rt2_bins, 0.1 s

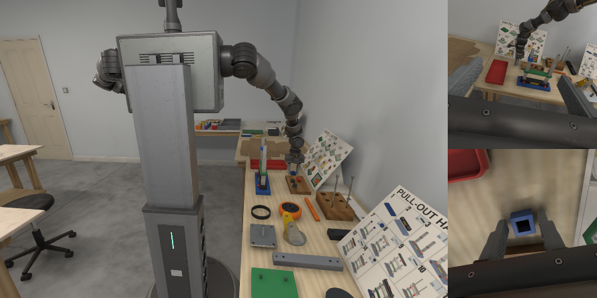R 452 -584 780, -1 0 -100, 8 -100 0, 43. L 469 72 1187, 0 -99 -16, -100 0 0, 110. Base. Camera -765 -278 1353, 94 11 -33, 11 -99 -2

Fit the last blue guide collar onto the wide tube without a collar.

0 128 128 128 128 128 128 155 128 128 128 128 128 128 0 128 128 128
